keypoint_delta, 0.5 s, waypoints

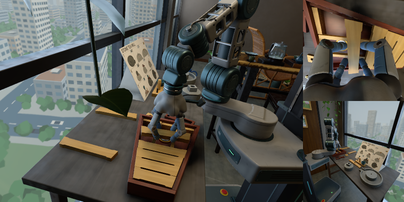R 90 401 542, 0 100 0, -79 0 -62, 57, tips 0 -37 157, 39 0 157, 0 38 157, -37 0 157. Base. Camera 482, 5 46 89, 100 -10 0

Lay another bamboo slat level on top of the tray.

R501519500487499491510499510t500506498i490500497m502489497r510500497 B499500500
